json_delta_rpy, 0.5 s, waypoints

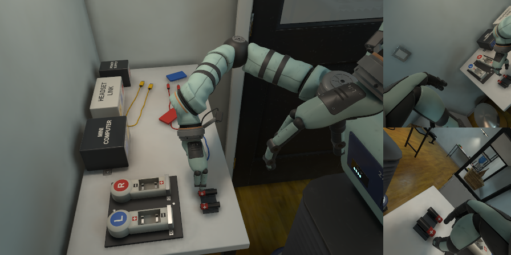R 517 -101 57, 0 0 -100, 2 100 0, 19, tips 13 17 104, 13 61 105, 5 36 63. L 404 99 344, 0 0 -100, -100 0 0, 81, tips 13 10 103, 18 -89 104, 3 -90 105. Base. Camera 590 343 628, -9 -75 -66, -99 14 -2

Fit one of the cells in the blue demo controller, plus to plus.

{"right": {"position": {"x": -8.0, "y": 3.8, "z": -9.4}, "grip": 0.21, "thumb": {"thumb_x": 0.0, "thumb_y": 3.0, "thumb_z": 0.0}, "index": {"index_x": 0.0, "index_y": -2.0, "index_z": 0.0}, "middle": {"middle_x": 0.0, "middle_y": 0.0, "middle_z": 0.1}}, "left": {"position": {"x": -1.5, "y": 0.0, "z": 1.5}, "rotation": {"roll": 0.1, "pitch": 0.0, "yaw": 0.0}}, "base": {"forward": 0.0, "left": -0.1, "turn_left": 0.0}}
